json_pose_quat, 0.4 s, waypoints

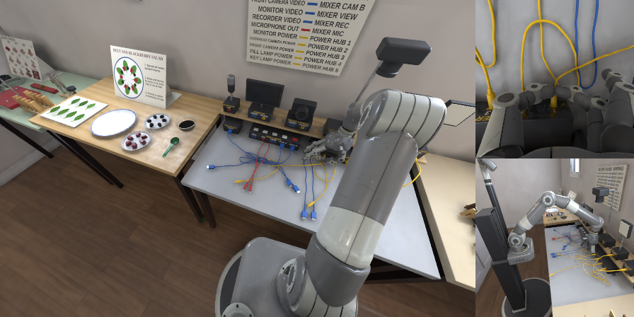R 632 -105 25, -13 11 -98, 9 99 10, 0, tips 0 -11 159, 30 95 176, 0 9 161, -30 94 176. Base. Head 16 52. Camera 12 177 700, 59 17 -79, 28 -96 0
{"arm": {"position": [0.632, -0.105, 0.025], "rotation": [0.068, -0.042, -0.995, -0.055], "gripper": 0.000, "thumb": [0.000, -0.011, 0.159], "index": [0.030, 0.095, 0.176], "middle": [0.000, 0.009, 0.161], "ring": [-0.030, 0.094, 0.176]}, "base": [0.000, 0.000, 0.000], "head": [0.281, 0.906]}

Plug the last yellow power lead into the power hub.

{"arm": {"position": [0.632, -0.106, 0.025], "rotation": [0.066, -0.042, -0.995, -0.055], "gripper": 0.013, "thumb": [0.000, -0.020, 0.158], "index": [0.030, 0.120, 0.161], "middle": [0.000, 0.018, 0.160], "ring": [-0.030, 0.120, 0.160]}, "head": [0.282, 0.906]}
